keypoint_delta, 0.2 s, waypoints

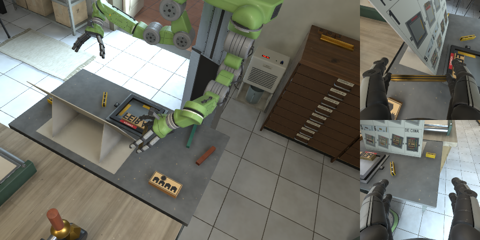R -362 869 1201, -16 60 -78, -98 0 20, 126, tips 18 -74 147, 18 74 147, -18 74 146, -18 -74 147. L -41 842 664, -72 69 9, 14 2 99, 126, tips 18 74 147, 18 -74 147, -18 -72 147, -18 67 149. Base. Camera 1007, 10 74 67, 99 -14 0

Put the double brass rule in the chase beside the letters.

R500500500500500500500500500t500501500i500500500m500500500r500500500 L488477544478502474524501471t500500500i500501500m500521505r500477504 B500500500
